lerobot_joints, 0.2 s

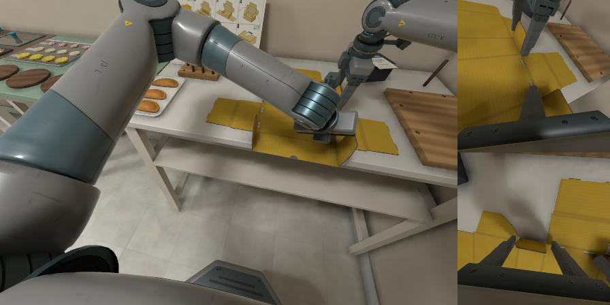R joints 105 30 -103 76 -82 83 -45, 749 -222 36, 14 -1 -99, -99 2 -14, 96. L joints 104 5 -104 113 51 -58 115, 574 -199 19, 51 -48 -71, -29 -87 39, 0. Torso joints 549. Base. Camera 129 17 409, 62 15 -77, 23 -97 0
{"right_j1.pos": 105.3, "right_j2.pos": 30.4, "right_j3.pos": -103.3, "right_j4.pos": 75.6, "right_j5.pos": -81.7, "right_j6.pos": 82.6, "right_j7.pos": -44.8, "right_grip.pos": 75, "left_j1.pos": 103.8, "left_j2.pos": 5.3, "left_j3.pos": -104.3, "left_j4.pos": 112.8, "left_j5.pos": 51.0, "left_j6.pos": -57.9, "left_j7.pos": 115.4, "left_grip.pos": 0, "t1.pos": 548.7, "forward.pos": 0.0, "left.pos": 0.0, "turn_left.pos": 0.0}

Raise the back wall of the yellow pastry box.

{"right_j1.pos": 106.1, "right_j2.pos": 31.2, "right_j3.pos": -102.9, "right_j4.pos": 77.1, "right_j5.pos": -80.3, "right_j6.pos": 84.3, "right_j7.pos": -44.5, "right_grip.pos": 75, "left_j1.pos": 103.4, "left_j2.pos": 4.9, "left_j3.pos": -104.8, "left_j4.pos": 112.0, "left_j5.pos": 51.9, "left_j6.pos": -57.4, "left_j7.pos": 114.7, "left_grip.pos": 0, "t1.pos": 548.0, "forward.pos": -0.1, "left.pos": -0.1, "turn_left.pos": 0.0}
